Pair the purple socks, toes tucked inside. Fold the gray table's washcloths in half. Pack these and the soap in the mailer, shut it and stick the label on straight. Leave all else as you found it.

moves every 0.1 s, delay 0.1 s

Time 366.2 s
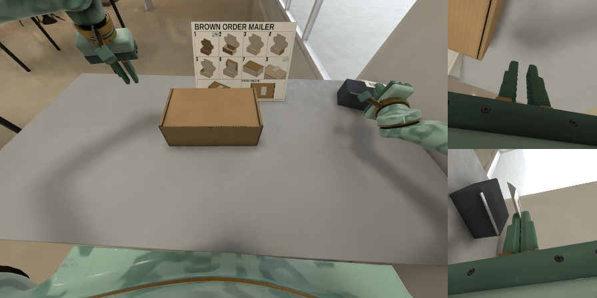C556 R633577368534510593503401510000e630544251 L426564353494597522403500475014e385514284 E503556

R473483486499497500500
R468485486499497500500
R464486486499496500500
R460488487499496500500
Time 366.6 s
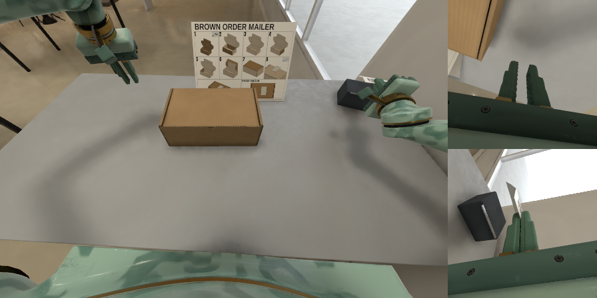C556 R621570361530511595503401511000e632541246 L426564353494597522403500475014e385514284 E503556

R456488487499496501500
R452489488499496501500
R450491489499496500500e495499515
R449493490499496500500
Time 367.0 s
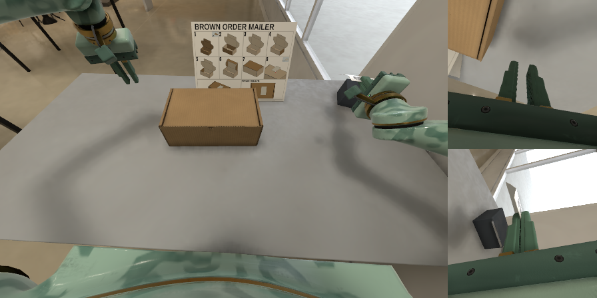C556 R602565355524513596503401513000e632541246 L426564353494597522403500475014e385514284 E503556

R448494491499496501500
R448497492499496501500
R449499493499496500500
R449499494498496500500
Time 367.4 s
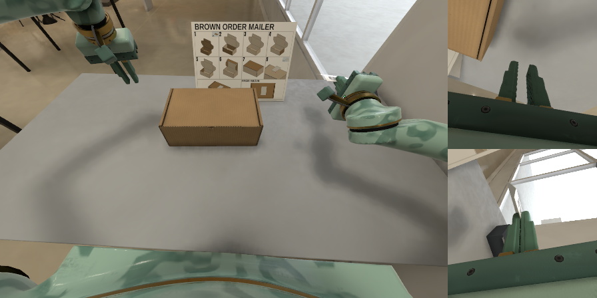C556 R579562351518515597503401515000e628542256 L426564353494597522403500475014e385514284 E503556

R449500494498496500500
R449500495499496500500e475508534
R450499496499496501500
R450499497498496501500
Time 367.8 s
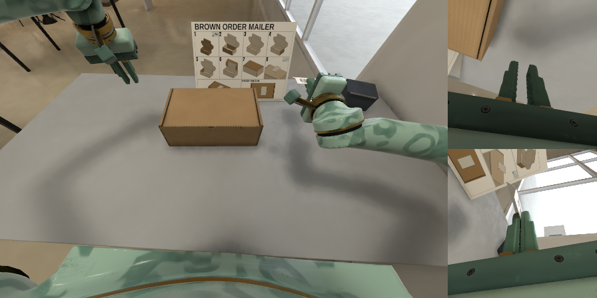C556 R557562349512517598501402517000e618547270 L426564353494597522403500475014e385514284 E503556

R451500497498496500500
R452500497499496500500
R453500498499497500500
R455501498499497500500
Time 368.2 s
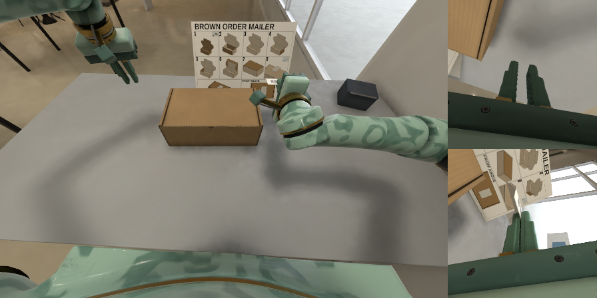C556 R535562347506520598501402520000e603552283 L426564353494597522403500475014e385514284 E503556

R456502498
R459502498500498500500
R461502498
R463503499500498500500
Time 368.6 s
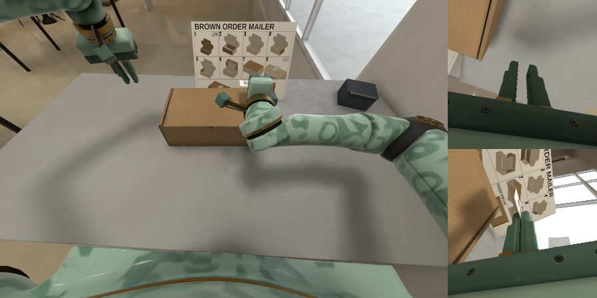C556 R515563347503521598500402521000e586557292 L426564353494597522403500475014e385514284 E503556

R465504499
R468504499
R470503499501498501500
R473503500
